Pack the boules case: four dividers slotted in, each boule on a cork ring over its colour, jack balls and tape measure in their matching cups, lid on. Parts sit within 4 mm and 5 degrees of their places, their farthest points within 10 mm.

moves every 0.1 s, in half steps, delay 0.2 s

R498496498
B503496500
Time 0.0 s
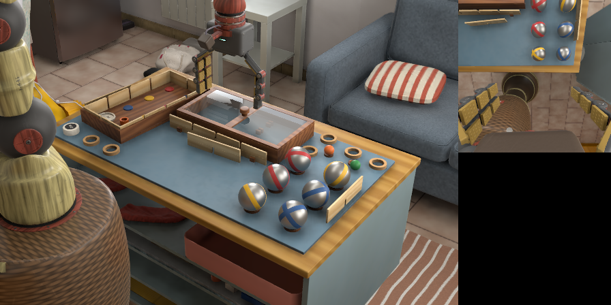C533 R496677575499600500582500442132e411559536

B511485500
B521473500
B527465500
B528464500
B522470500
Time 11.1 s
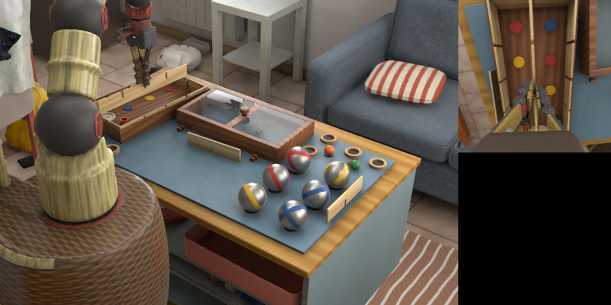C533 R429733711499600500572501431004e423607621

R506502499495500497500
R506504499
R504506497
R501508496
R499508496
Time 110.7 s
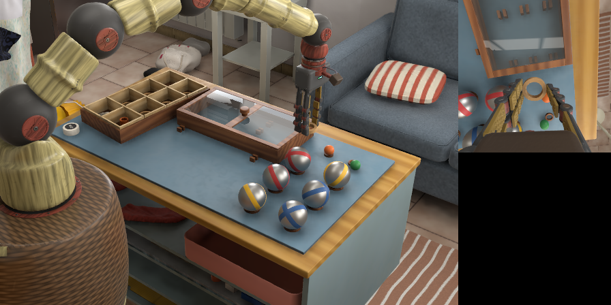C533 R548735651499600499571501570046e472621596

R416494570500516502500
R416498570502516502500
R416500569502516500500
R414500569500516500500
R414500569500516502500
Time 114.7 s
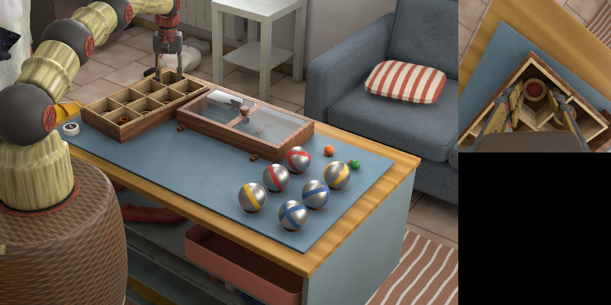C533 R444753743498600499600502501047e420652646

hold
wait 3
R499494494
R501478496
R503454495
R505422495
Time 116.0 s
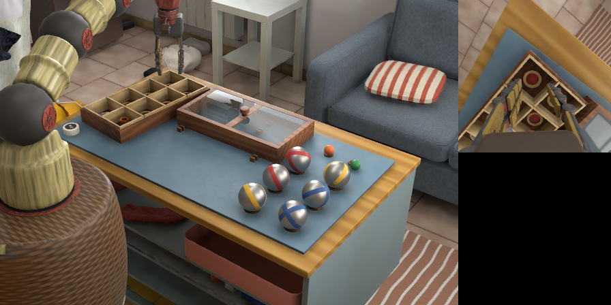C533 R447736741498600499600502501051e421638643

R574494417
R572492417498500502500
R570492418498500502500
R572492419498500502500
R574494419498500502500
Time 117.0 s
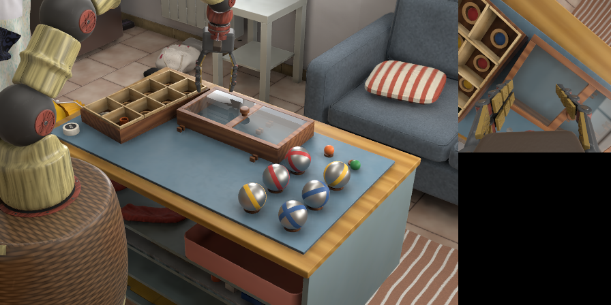C533 R486733698492600500600508501084e441613619

R574494419500500502500
R572494419498500502500
R572494419498500502500
R572494419
R572494419500500502500
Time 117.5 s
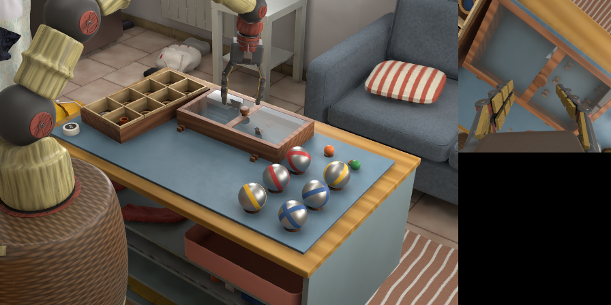C533 R505732677490599500599510501084e452609608

R572492419
R572492419498500502500
R570494420
R570496422498500502500
R570494420
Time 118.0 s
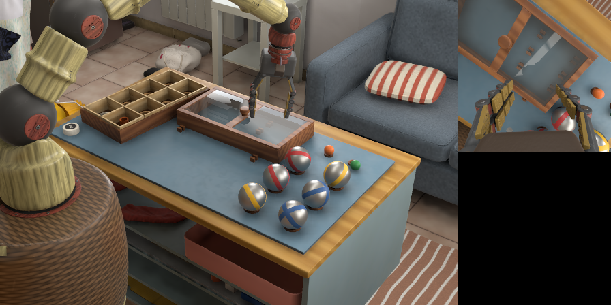C533 R525731656487599500599513502084e462609597

R572492419500500502500
R570492420
R568494422498500500500
R568494422498500500500
R568494422498500502500
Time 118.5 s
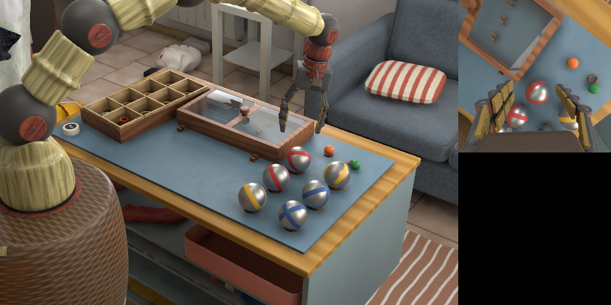C533 R544730634485599500599515502084e473613587

R568496420
R565506425500500500500
R556518434500500500500
R532532460
R510538486
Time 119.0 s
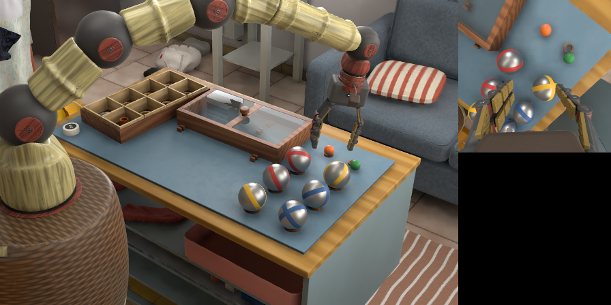C533 R563730613482598500598518502084e484622577

R496526503
hold
hold
hold
R494510499
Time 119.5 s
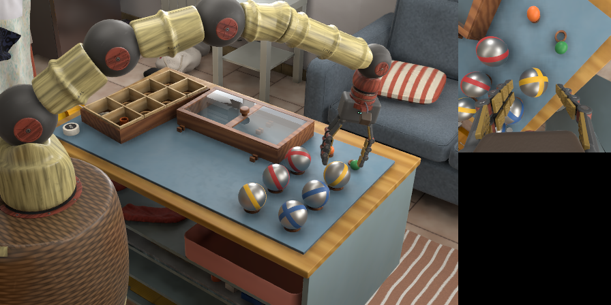C533 R568738608482598500598518502084e488629575

R490524500500498500500
R486534500
R488536502500500500500
R490530500
R492520499500500500474
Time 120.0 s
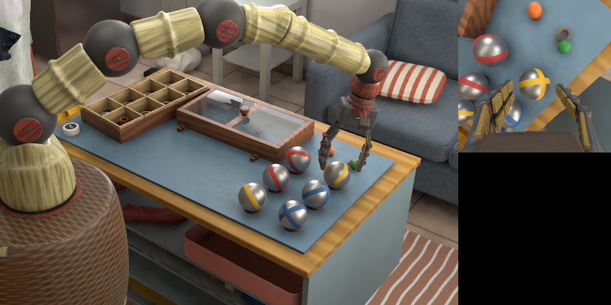C533 R567743608482598499598518503084e489631575

R494508499
R496502499
R498498498
hold
hold
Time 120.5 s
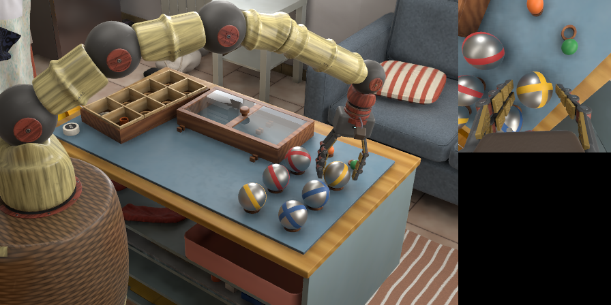C533 R566748608482598499598518503081e489633576

hold
hold
hold
R496476499
R494454501
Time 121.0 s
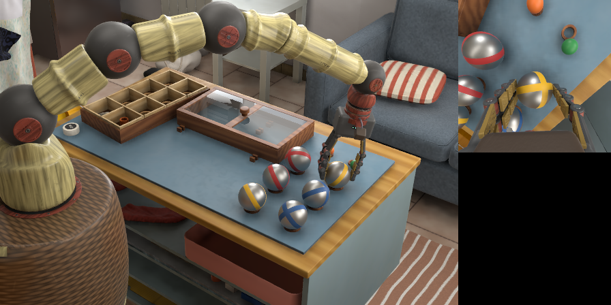C533 R566749608482598499598518503069e489634576

R482424513
R464406526
R444414544
R430434558
R420458566
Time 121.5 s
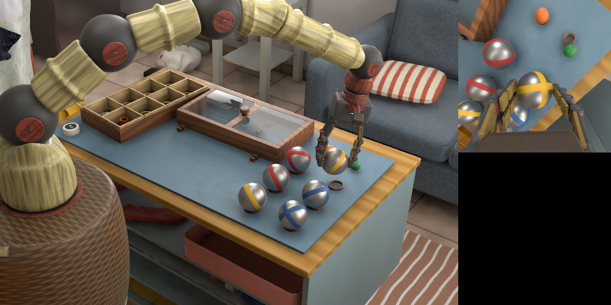C533 R562737611482598499598518502069e485623576

R420468568
R418478568
R418482568
R416486569
R414490569
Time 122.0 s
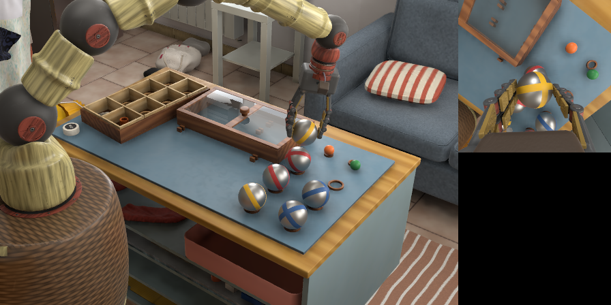C533 R542727628482598499598518502069e472609584

R414492571
R416494570
R416494569
R416494569
R416494569
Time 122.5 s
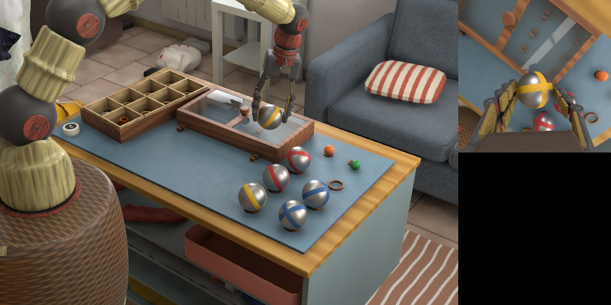C533 R520726647482598499598518502069e461604593

R416494569
R416494569
R416496569
R416496569
R418494568
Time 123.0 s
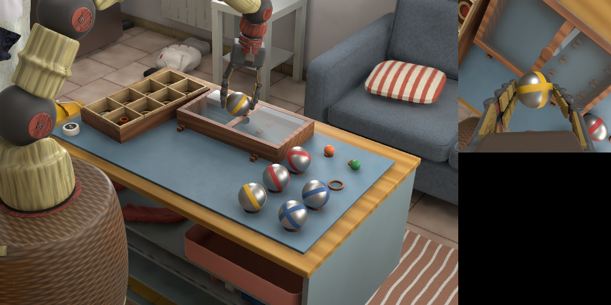C533 R498727666482598499598518502069e450601602

R418494568
R418494566
R418494566
R420494568
R420496568
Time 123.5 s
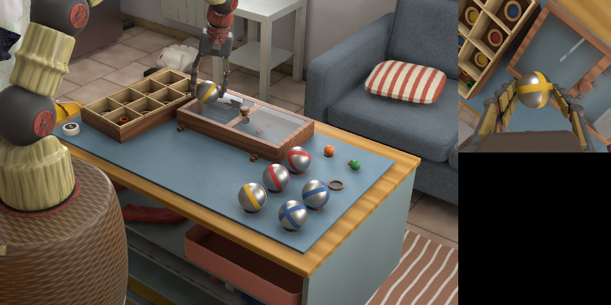C533 R476728685483598498598517502069e439603611

R420496566
R420494566
R420494566
R418494566
R418494566
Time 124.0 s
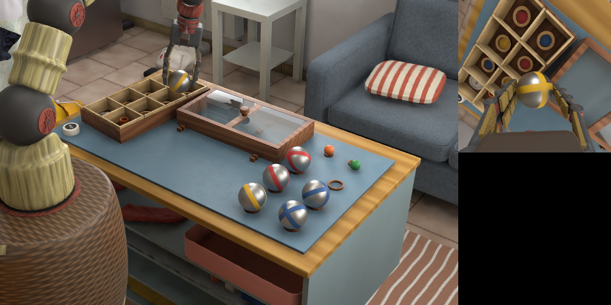C533 R454728705483598498598517502069e429607622

R420498566
R427506563
R447516545
R469522523
R489512506
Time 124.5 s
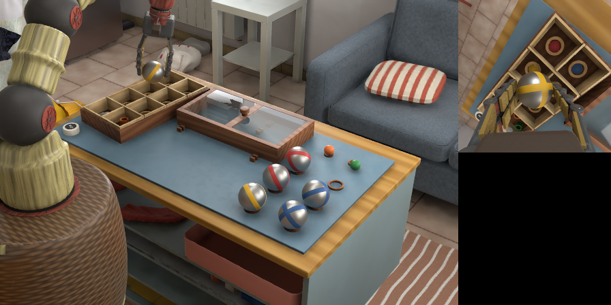C533 R433730723483598498598517502069e418616632

R500496498
hold
hold
hold
hold
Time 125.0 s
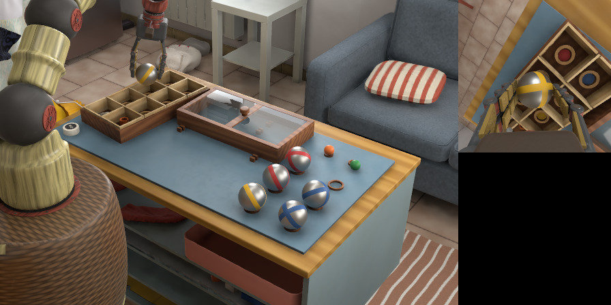C533 R429734727482598499598518502069e417620635

R503494495
hold
R503492493
hold
hold
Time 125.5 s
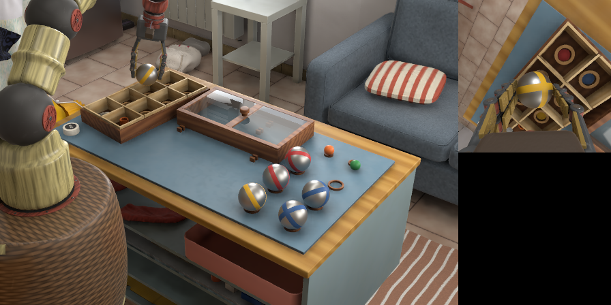C533 R429734727482598499598518502069e417620635

hold
R499508496
R499524494502500500500
R499536494
R499534496
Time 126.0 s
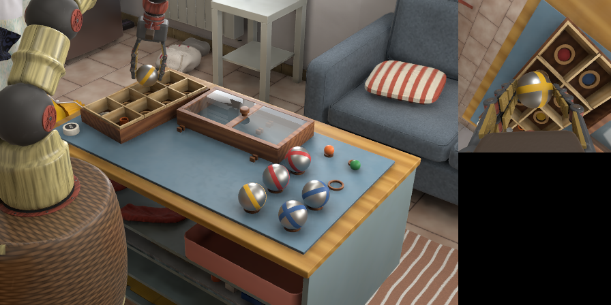C533 R429736727482598499598518502069e417620635

R499526496
R499518496500500500510
R502504498500500500506
hold
hold
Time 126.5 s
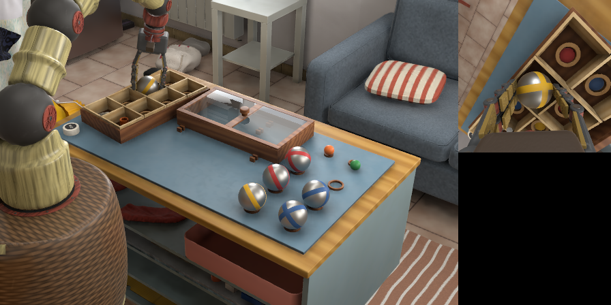C533 R429745727483598499598517502069e417625637

hold
hold
hold
hold
hold
R503476495
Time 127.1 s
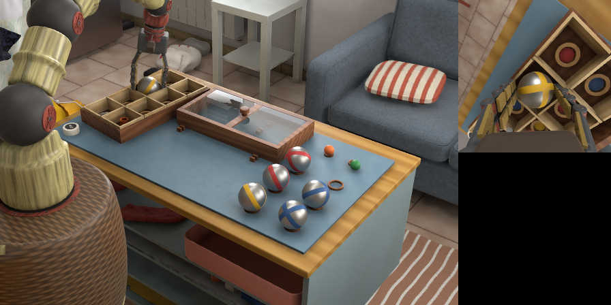C533 R429745727483598499598517502075e417626637

R508454497
R508420497
R508408489500500500510
R528424463
R552458433
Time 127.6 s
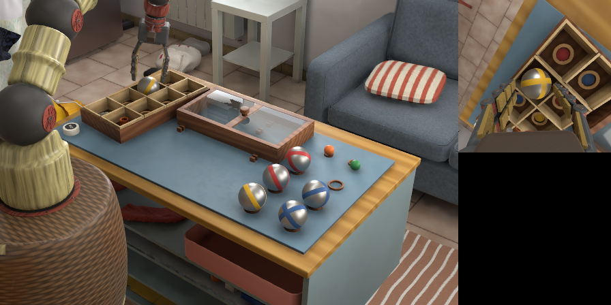C533 R430734726483598499598517502075e417621635

R567484416
R573496413
R571502411
R569502414
R569502414
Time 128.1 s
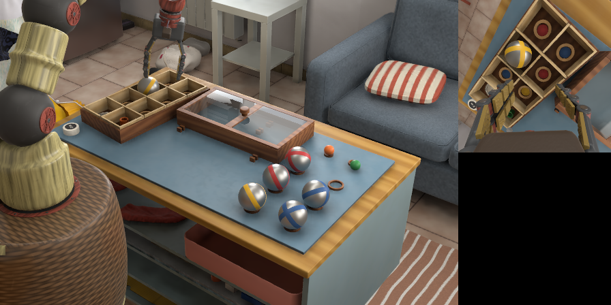C533 R445727708482598500598518502085e423607624

R569500412
R569500412
R571500411
R571502413
R569502414
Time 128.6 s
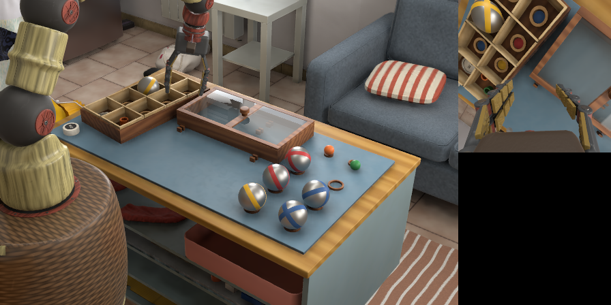C533 R463728685482598500598518503085e432599611

R569502414
R569502412
R571500413
R571502411
R571502411
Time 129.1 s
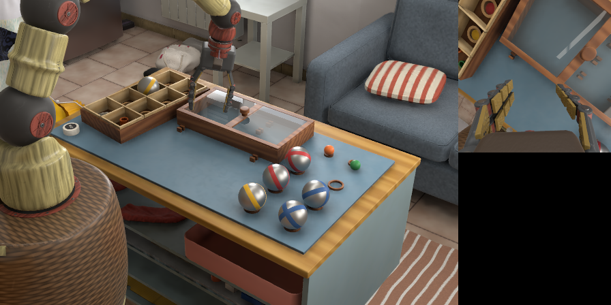C533 R482729662482598500598518502085e441595600

R569502414
R569502416
R569502414
R569502414
R567502414
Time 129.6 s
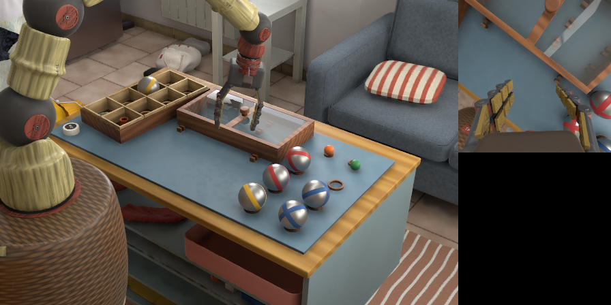C533 R501731639482598500598518503085e450594589

R567502414
R567500416
R567504416
R562512421
R545522440
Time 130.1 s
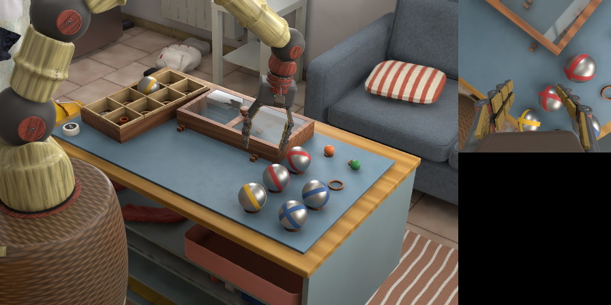C533 R519732616482598500598518503085e460596578

R525526466
R508518487
R500504498
hold
hold
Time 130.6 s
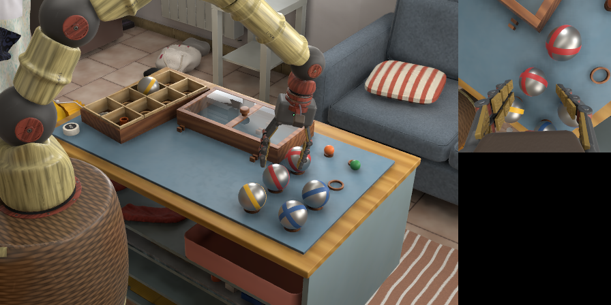C533 R528737605482598500598518503085e467601573

hold
hold
R496496501
R494496503
hold
hold
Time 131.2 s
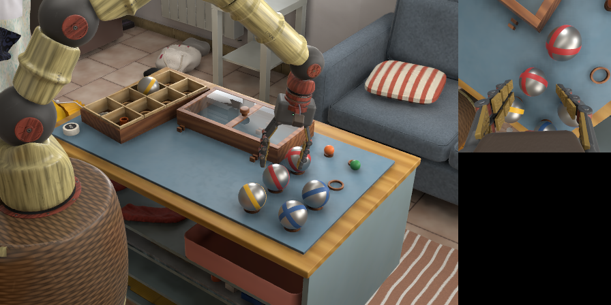C533 R528738605482598499598518503085e467601573

R498496498
hold
R496504499
R492516499
R488530500
R488538500
R490536500
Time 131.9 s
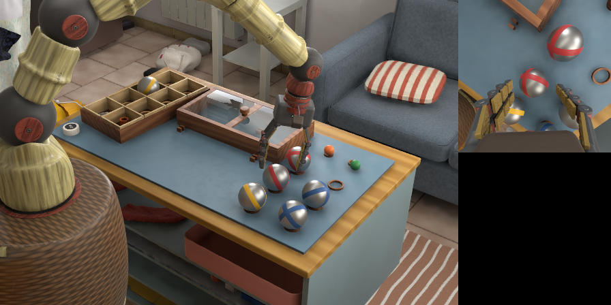C533 R527739605482598499598518503085e467602573

R492526499
R494516499502502498474
hold
R498500498500500500500
hold
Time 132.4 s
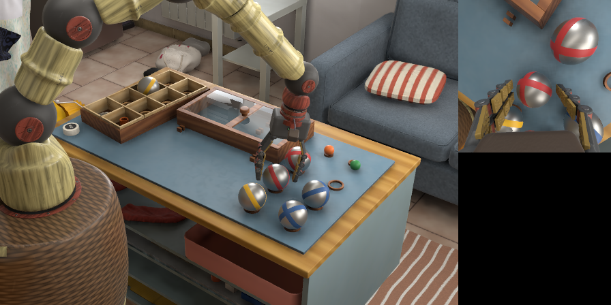C533 R525748605482598500598518502085e469606574

R498498500
hold
hold
hold
hold
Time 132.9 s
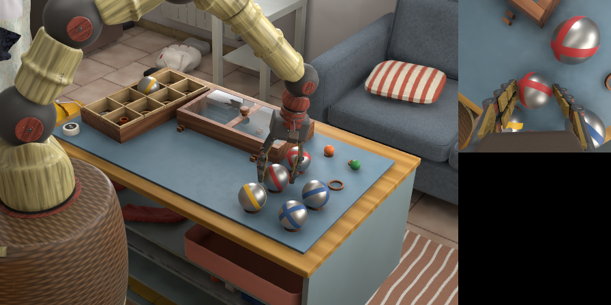C533 R525749605482598500598518502070e470606575

R498474500
R494454503
R478434526
R456428552
R439444573
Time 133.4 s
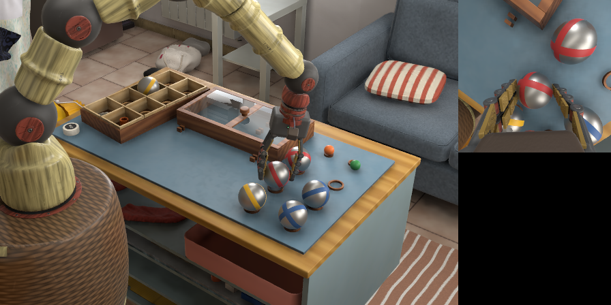C533 R525745606482598500598518502069e468604574

R431468586
R429488589
R433488588
R431488586
R429486589
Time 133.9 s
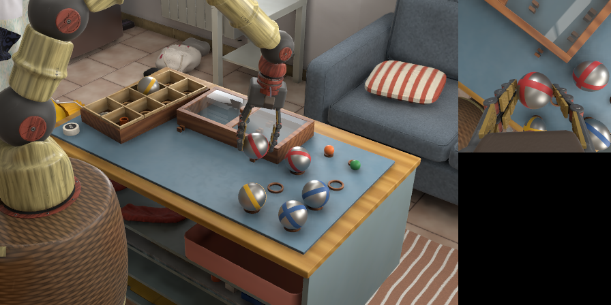C533 R510735625483599499598517502069e457596582

R427488589
R429488589
R429490587
R431488588
R431488588
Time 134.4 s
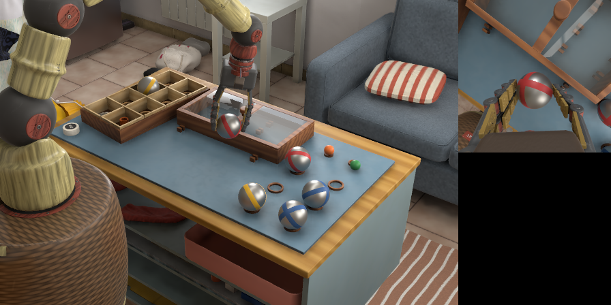C533 R492734648483598499598517502069e447596594

R431488588
R431488586
R431488586
R431488586
R433488588
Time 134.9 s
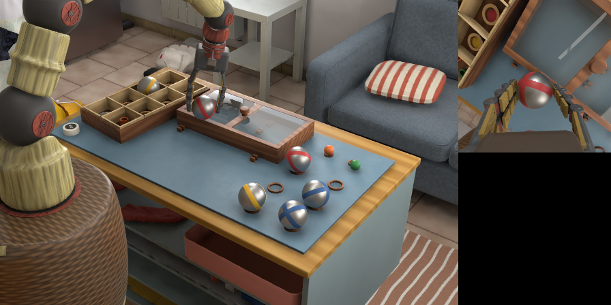C533 R474733673483599499598517502069e438598606

R433488586
R433488586
R433488586
R436492579
R451500561
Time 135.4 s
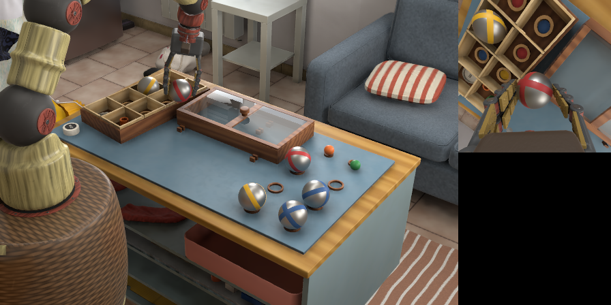C533 R456732697483599498599517502069e429605618

R470508539
R488506516
hold
hold
hold
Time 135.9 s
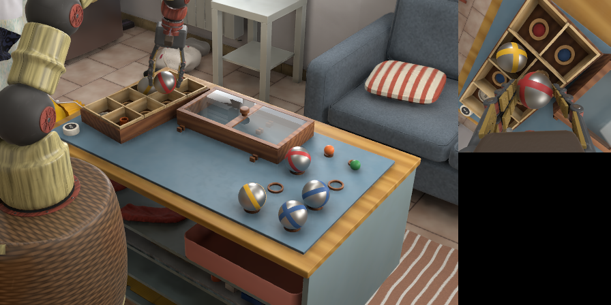C533 R444734712483599499598517502069e424612627

hold
R500494498
hold
R501492496
hold
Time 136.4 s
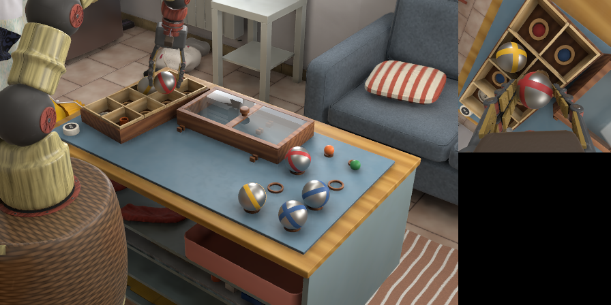C533 R445734712483598499598517502069e424612626

R501492496
hold
hold
R501508496
R501526496
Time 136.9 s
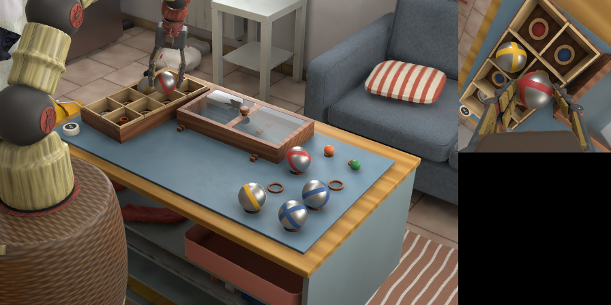C533 R445734712483598499598517502069e424612626

R499538496
R499536496
R499526496
R501514496502498500510
R501502496500498500506
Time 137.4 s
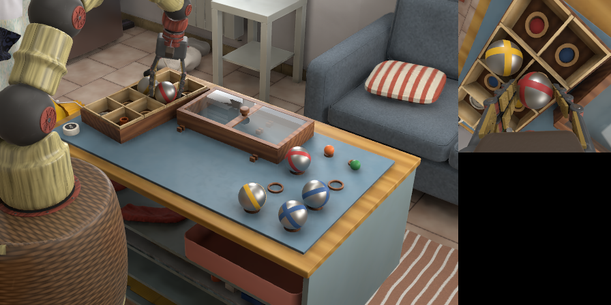C533 R445743712483598499598517502069e425616629

R501498496500500500500
hold
hold
R499498496
hold
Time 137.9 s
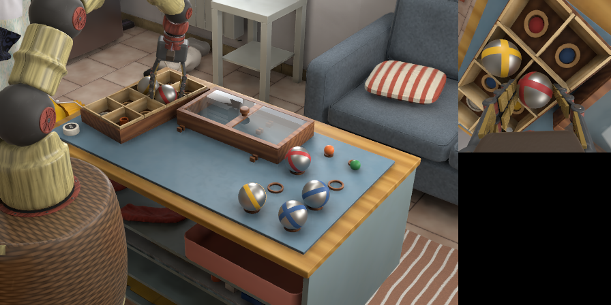C533 R445745712482598499598518503073e426618629

hold
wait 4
R501494496
hold
R499496496
hold
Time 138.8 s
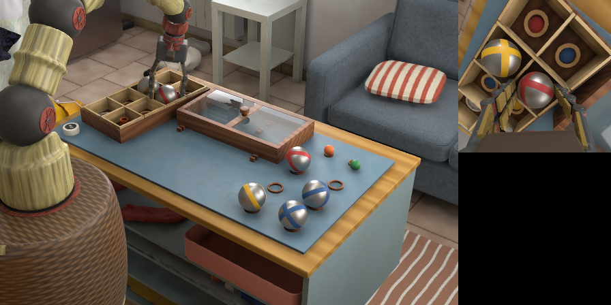C533 R445745711483598499598517503075e426618629

hold
R506476497
R508452497
R507420495
R506408487500500500510
R521426458
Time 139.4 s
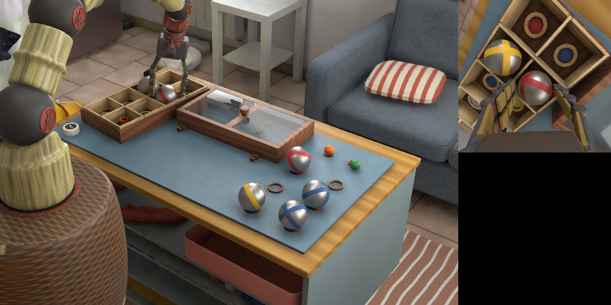C533 R446741712483598499598517503075e425615628

R538460425
R551488402
R553496402
R551504401
R551502401
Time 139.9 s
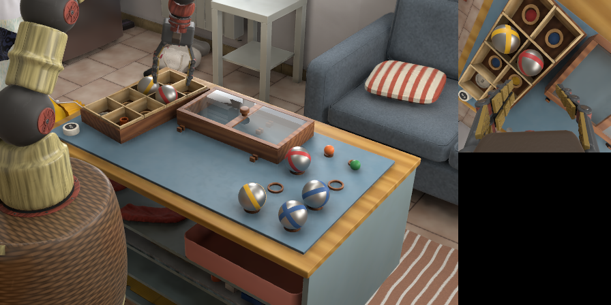C533 R453726698483599500598517503085e427601617

R551502401
R551502401
R553502400
R553502400
R551502402
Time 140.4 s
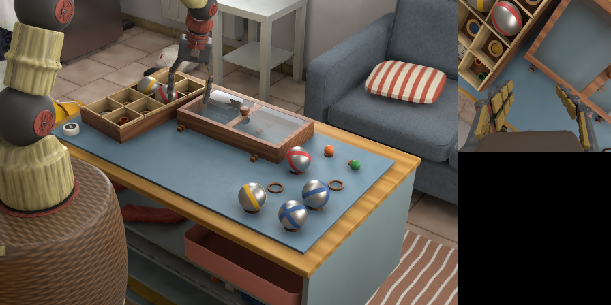C533 R466728672482598500598518503085e433593603

R551502401
R551502401
R551502402
R551504402
R553502402
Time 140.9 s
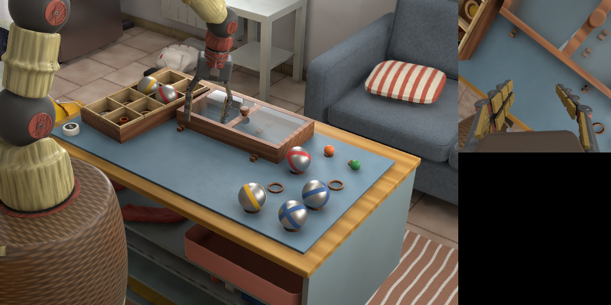C533 R479729646482598500598518503085e439588590

R551502402
R551502402
R549502401
R551502401
R551502402
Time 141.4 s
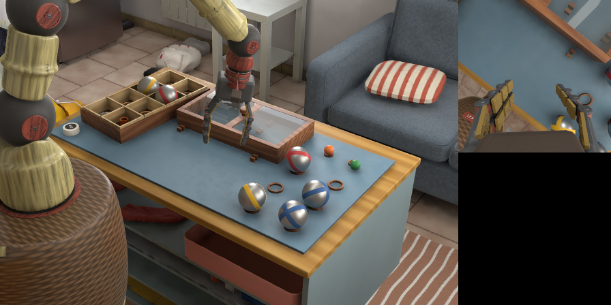C533 R493731620482598500598518503085e446587577

R549502403
R547506405
R546512409
R534522434
R520528460
